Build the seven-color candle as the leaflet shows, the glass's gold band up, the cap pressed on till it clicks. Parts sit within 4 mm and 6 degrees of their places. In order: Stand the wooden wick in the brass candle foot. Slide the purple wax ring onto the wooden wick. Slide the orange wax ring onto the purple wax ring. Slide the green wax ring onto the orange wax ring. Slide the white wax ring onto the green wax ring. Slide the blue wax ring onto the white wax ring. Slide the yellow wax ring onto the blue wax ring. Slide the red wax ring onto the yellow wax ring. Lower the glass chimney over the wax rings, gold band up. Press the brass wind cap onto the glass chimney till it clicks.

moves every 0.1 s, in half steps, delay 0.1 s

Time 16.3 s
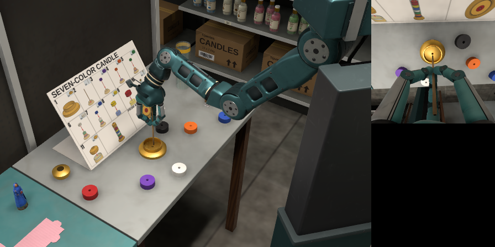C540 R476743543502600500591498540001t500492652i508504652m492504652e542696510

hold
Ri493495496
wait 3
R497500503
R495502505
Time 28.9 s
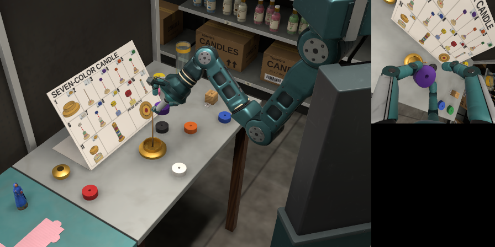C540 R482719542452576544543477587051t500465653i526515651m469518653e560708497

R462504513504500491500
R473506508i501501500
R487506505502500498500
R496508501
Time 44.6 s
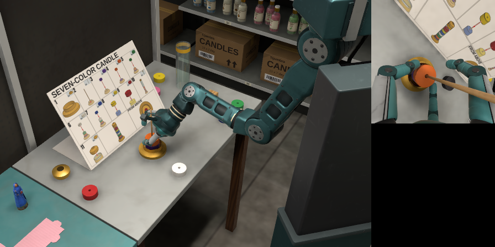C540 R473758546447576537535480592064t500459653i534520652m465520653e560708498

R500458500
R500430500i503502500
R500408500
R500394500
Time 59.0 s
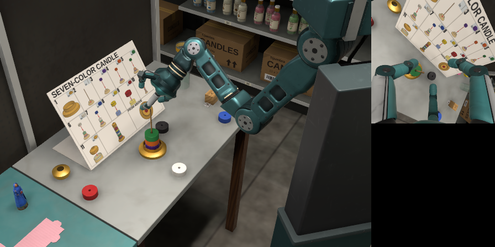C540 R474718545448578535535482592072t500456652i538522653m462522652e554704504

R538558426502492500500
R543570429500494500500
R546582440500494500500
R547590454502494500500
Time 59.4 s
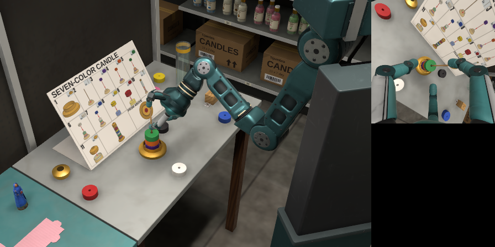C540 R482729529446577533529481594072t500456652i538522653m462522652e566710492

R547596465504494499500
R547594471504496501500
R542586478
R533572484502498500500
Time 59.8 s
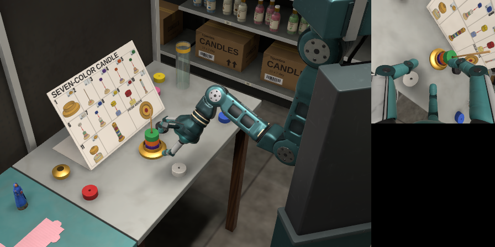C540 R492748521445577533526478594072t500456652i538522653m462522652e581713481

R520554489
R509538496
R502520500
hold
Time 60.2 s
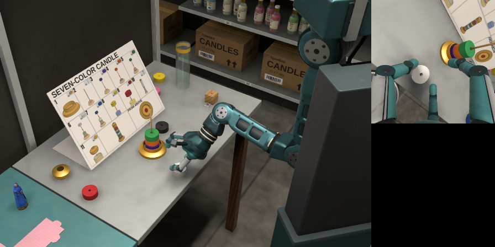C540 R497761519444576533525478594072t500456652i538522653m462522652e586713477

hold
hold
hold
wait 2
R502516500500500502500t500501500i499500500m501500500
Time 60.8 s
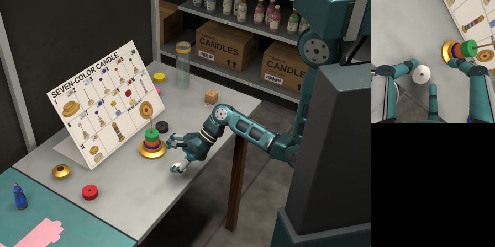C540 R497761519445577533525478594072t500456652i538522653m462522652e586713477

R502530500
R502534498
R500528500t500503500i497498500m502499500
R500518500t500505500i495497500m504498500
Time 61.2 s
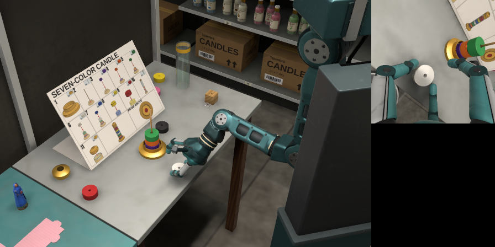C540 R497767518444576533525478594070t500457652i538522653m462522652e586713477

R500508500t500505500m504498500
Rt500505500i495497500m504498500
R500502500t500505500i495497500m504498500
Rm504498500
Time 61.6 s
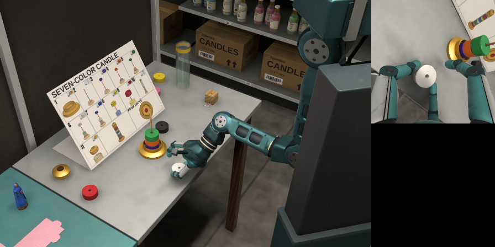C540 R497769518444576533525478594059t500463653i532519653m466519652e586713477

R500502500t500505499i493496498m507496499
Rt500515495i481489492m520489493
Rt500524491i473485486m529483487
Rt500519493i483490492m523487490
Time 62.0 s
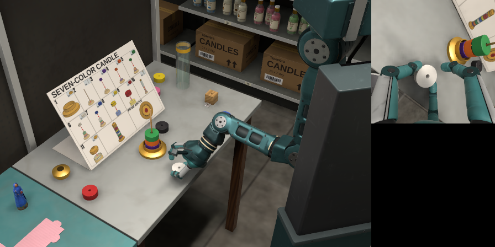C540 R497769518444576533525478594050t500465652i524514651m468518652e586713477

Rt500513496i500500501m517490494
Rt500508498i512507507m512493496
R500498500t500506498i515508507m508495497
R500492500t500504499i512507504m506497498
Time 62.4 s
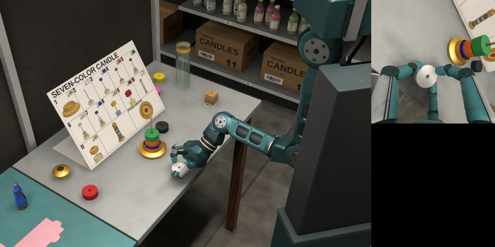C540 R497769518444576533525478594042t500465652i515509647m469518652e586713477

R500482500t500503499i509505503m504498499
R500466500
R500452500t500507498i499499499m509495497
R500442500t500511497i492495497m514492496
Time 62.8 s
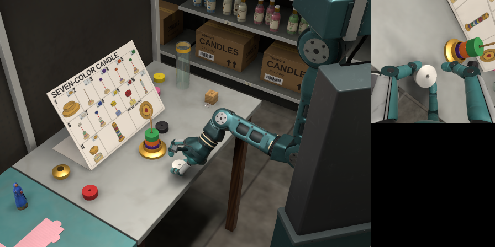C540 R497764518444576533525478594051t500464652i525514651m468519652e586713476

R500440500t500513496i489494495m517490494
R500450500t500515496i490494496m519489494
R498464500t500514496i495497498m517490494
R498480502t500511497i501501501m514492496
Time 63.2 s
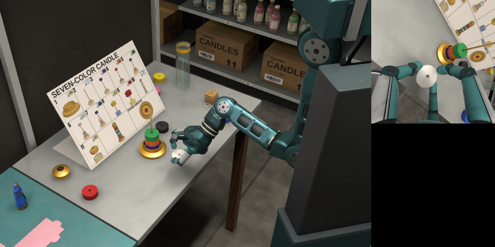C540 R497754518444576533525478594042t500465652i515509647m469518652e586713477

Rt500508498i506503503m511494497
Rt500506499i508505504m508495498
Rt500504499i508505503m506496498
R500498500t500503499i507504502m504498499
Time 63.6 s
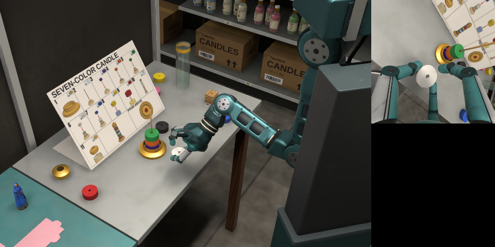C540 R497751519444576533525478594047t500465652i520511650m468518652e586713477

R498486509i506503502
R492472520498502500500t500505499i501501501m506496499
R487452534498504498500t500509498i495497499m511494497
R481436543499506496500t500513497i490494496m516491495
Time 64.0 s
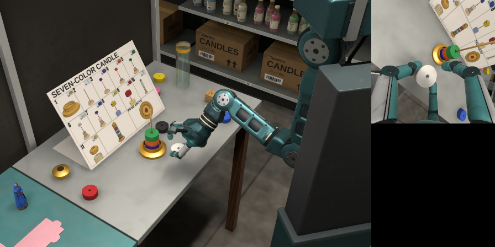C540 R496747521444576533526479594051t500465652i525514651m468519652e584713478

R479426552500508498500t500511497m515491495
R479422554500508500500t500508498i498499499m512493497
R477422552500506500500t500505499i504503502m509495498
R474426549500506500500t500504499i507504503m507496498
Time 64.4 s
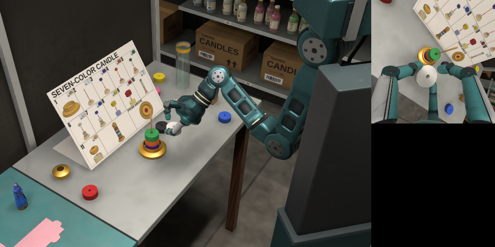C540 R492731532447577535530478593044t500466652i517510648m468519653e574712487

R469442544500506502500t500503499i507504502m506497498
R465462537i506503502m504498499
R469476526502504502500t500503499
R475486516t500504499i501500500m506497499
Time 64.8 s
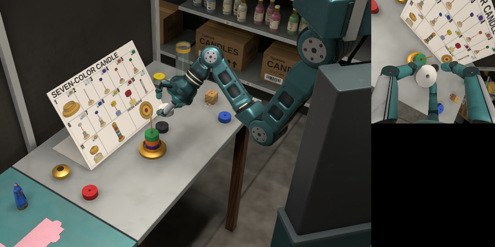C540 R486721540447577537533479592051t500465653i524514651m468519652e563709497

R487494507t500507499i496498499m509495498
Rt500508498i495497498m511494497
hold
Rt500506499i499500500m508496498
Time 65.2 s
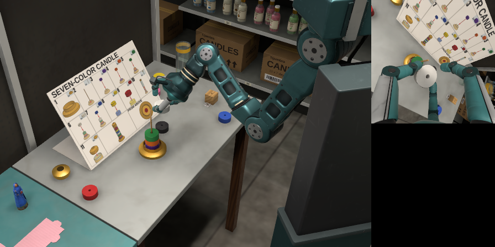C540 R483719542447576538535478591048t500465653i522513650m468518653e560708499

Rt500504499i503502501m506497498
Rt500503499i504502501m505498499
Rt500503499i504502501m504498499
Rt500502499i503502501m504498499
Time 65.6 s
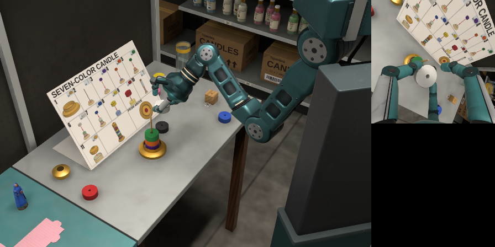C540 R483719542447576538535478591050t500465653i524514651m468519653e560708499

R498500500t500505499i500500501m506497498
R483500506t500507498i497498499m509495498
R464500512502500498500t500509498i494496498m511494497
R454504515t500508498i495497498m510495497
R456508512503500497500t500507499i499499500m509496498
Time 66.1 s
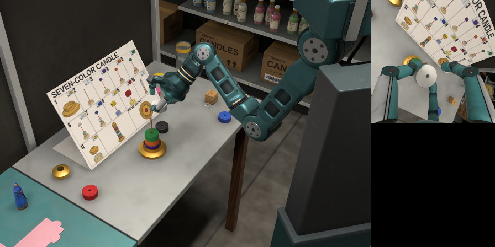C540 R479719543448576539534477591049t500465652i523513651m468518652e558706501

R471508509t500505499i503502501m507497499
R486508503t500504499i504503501m505497499
R496508501t500503499i505503501m504498499
R500510500t500502499m504498499
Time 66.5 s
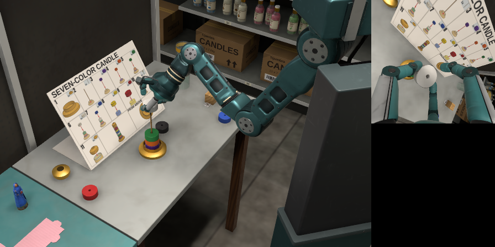C540 R472721546449576540534475591049t500465653i523513651m468519653e554704502

R500514500i503502501m503499499
R500520500t500504499i499500500m506497498
R502536500t500508498i495497498m510495497
R504550501t500511497i491495497m514493496
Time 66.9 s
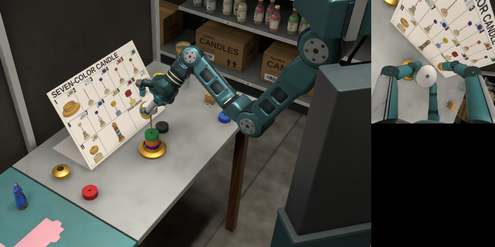C540 R472724546449576540534476591053t500464653i527515652m468519653e554705502

R504560501m513493496
R502564500t500509498i496498499m512494497
R500566500t500506499i502501501m509495498
R500562500t500505499i505503502m507497498
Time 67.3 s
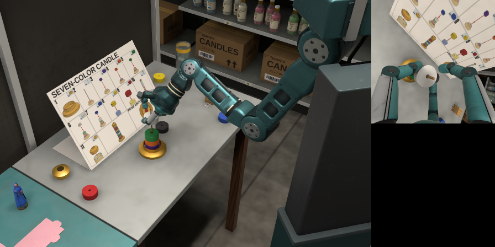C540 R473736546449576540534476591045t500466652i519511649m468518652e558707499

R500550500t500504499i506503502m506497499
R500534500t500503499i503502501m504498499
R500516500t500501500i499499500m502499500
Rt500499500i497498499m500500499
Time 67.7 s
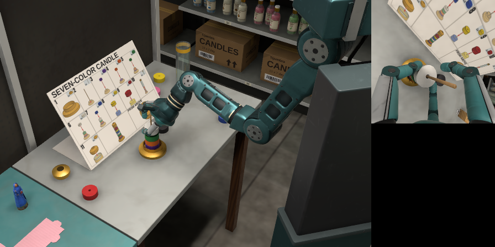C540 R473747546449576540534475591050t500465653i523514651m468519653e559708498

Rt500499500i498499499m499501500
Rt500499500i500500499m498501500
Rt500498500i502501500m498501500
Rt500495500i507504501m496502500
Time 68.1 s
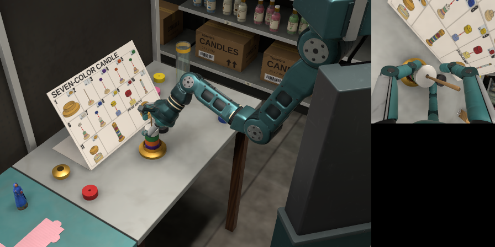C540 R473748546449576540534476591051t500463653i521512650m466520653e559708498

Ri511506502
Rt500498500i510506502m499501500
Ri507504502m501499500
Ri504502501
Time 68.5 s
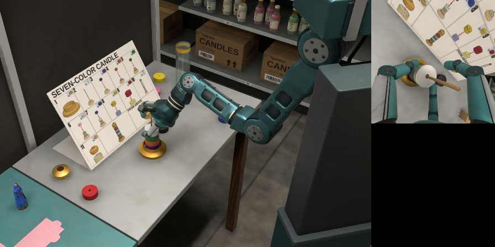C540 R473748546449576540534476591064t500459653i532518652m463521653e559708498

hold
hold
R500482500t500497500i505503500m497502500
R500460500
R500432500
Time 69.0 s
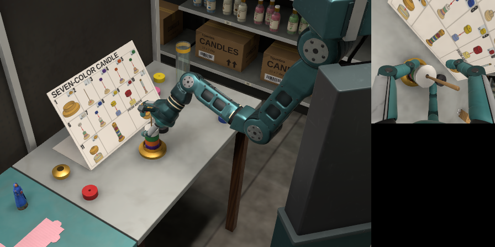C540 R473748546449576540534476591064t500459653i534520653m465520653e559708498

R500416500
R500406502
R500408502
R500420502
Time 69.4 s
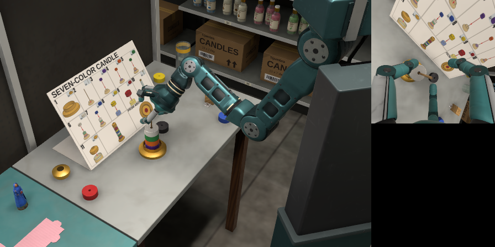C540 R473730546449576540534475591072t500456653i538522652m462522653e556706500

R505436505
R525460519500504498500
R545482535498508498500
R563504549498512498500
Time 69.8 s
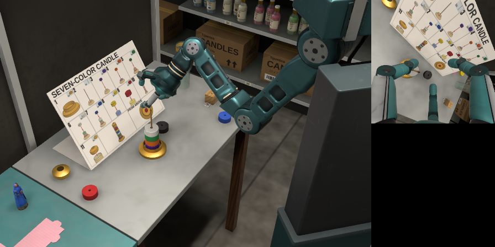C540 R475716547449576540535475590072t500456653i539522652m462522653e553703504

R574524557498514498500
R579538558498516498500
R576546556498516498500
R576550555499516496500
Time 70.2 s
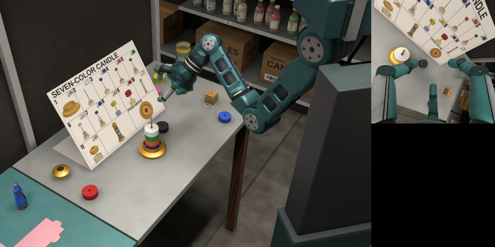C540 R490720559454578543543477587072t500456653i539522652m462522653e560706506

R576554553499516496500
R575554551499516496500
R575556551498518498500
R575556551498518498500
